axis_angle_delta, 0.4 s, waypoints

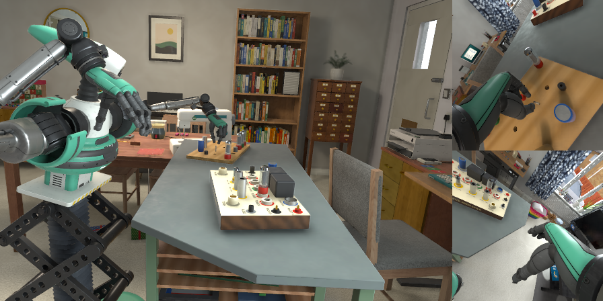R 343 -327 287, 1 0 -100, 100 0 1, 96, tips 15 -12 123, 21 106 124, 4 106 125, -13 107 122, -28 104 102. L 408 589 70, 0 -1 -100, -87 50 0, 6, tips 15 -32 124, 15 -61 125, 6 -44 74, -10 -40 66, -22 -39 60. Base. Camera 684 -1038 433, -13 96 -24, 99 15 5

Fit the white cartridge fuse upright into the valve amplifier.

right position: 0.0 0.0 0.0
left position: 0.0 0.0 -0.8; gripper: 0.6; thumb: 0.0 0.0 0.0; index: 0.0 0.0 0.0; middle: 0.0 0.0 0.0; ring: 0.0 0.0 0.0; little: 0.0 0.0 0.0
base: 0.0 0.0 0.0
